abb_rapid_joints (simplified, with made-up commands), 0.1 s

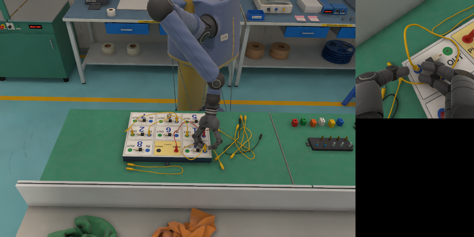R joints -18 129 -14 122 -45 -21 -57, 599 -737 66, 33 -48 -82, -94 -20 -26, 21, tips 0 -23 158, 15 22 160, -15 19 159. Torso joints 554. Base. Camera 1166 -1551 1194, -50 53 -68, 71 70 2
MoveAbsJ [-17.9,128.7,-14.3,122.3,-45.2,-21.2,-57.3], v10, fine, tool0;
g_MoveTo 21.1;
Set_thumb [0.0,-22.8,158.4];
Set_index [15.2,22.5,160.2];
Set_middle [-15.2,19.0,159.4];
Set_torso [554.2];
Set_base [0.0,0.0,0.0];

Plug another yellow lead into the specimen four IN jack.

g_MoveTo 21.7;
Set_thumb [0.0,-23.4,158.7];
Set_index [15.2,22.2,160.3];
Set_middle [-15.2,20.8,159.9];
Set_base [0.1,0.0,0.0];
